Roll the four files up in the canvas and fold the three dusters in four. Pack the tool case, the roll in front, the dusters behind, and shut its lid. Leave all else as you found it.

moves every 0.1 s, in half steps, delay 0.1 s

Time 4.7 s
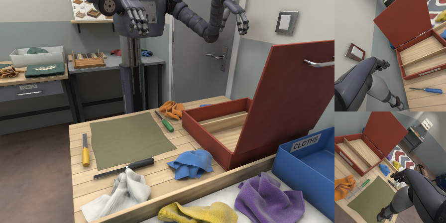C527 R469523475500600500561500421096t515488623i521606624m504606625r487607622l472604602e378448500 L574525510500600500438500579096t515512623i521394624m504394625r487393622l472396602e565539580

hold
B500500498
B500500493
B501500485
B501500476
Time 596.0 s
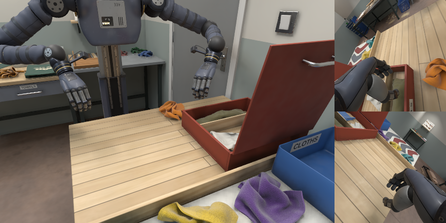C527 R419587432513599500568491427028t515525624i521568626m504568625r487569621l472570609e317544468 L533588467501600498554501584046t515484624i521423625m504423625r488423621l472421609e557527562

L468534569503490504500
L475528557503492504500
L483520541501494503500
L492510520
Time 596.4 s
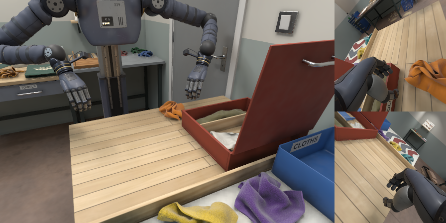C527 R419587432512599500568491427028t515525624i521568626m504568625r487569621l472570609e317544468 L529593477500600499550501587046t515484624i521423625m504423625r488423621l472421609e557519571

hold
hold
hold
L496506500497504496500t500498500r500504500l500504500
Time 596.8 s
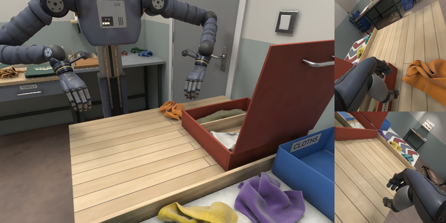C527 R419587432512599500568491427028t515525624i521568626m504568625r487569621l472570609e317544468 L528593478500600499550501587046t515484624i521423625m504423625r488423621l472421609e557518571

L490510502493508492500t500489499i500505500m500503500
L485516503489514487500t500496500i500503500r500502500
L481522501486518484500t500492499i500505499r500501500
L479524500485520481500t501481495i500511498m500507498
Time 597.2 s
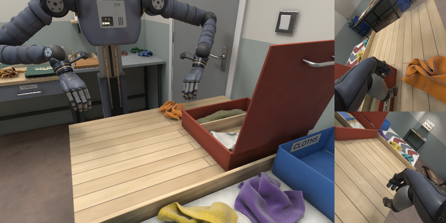C527 R419587432512599500568491427028t515525624i521568626m504568625r487569621l472570609e317544468 L526597478508599491558502582036t515477624i521426625m504425625r488426621l472424609e557520571

L481524501485520481500t500498500i500502500m500501500
L480524503484518483500t500507501i500498501
L480526503482518482500
L483524502482520482500
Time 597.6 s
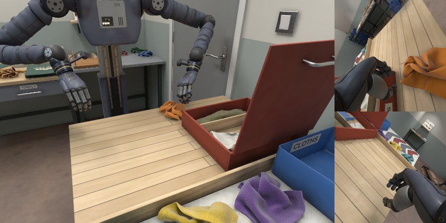C527 R419587432512599500568491427028t515525624i521568626m504568625r487569621l472570609e317544468 L522602478520596478569502572034t515477624i521428625m504427625r488426621l472424609e555524573

L484524501484520483500t500503501i500499500
L488528498488514485500
L494532495492510489500
L502532492496506495500
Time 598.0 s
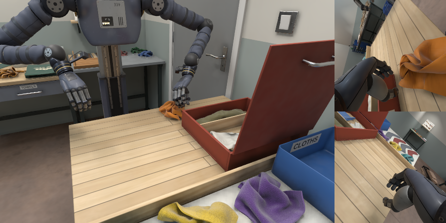C527 R419587432513599500568491427028t515525624i521568626m504568625r487569621l472570609e317544468 L520609477527590466578500563038t515480625i521427625m504426625r488426621l472424609e553529573

L508532489
L511534488
L509532487
L507526490
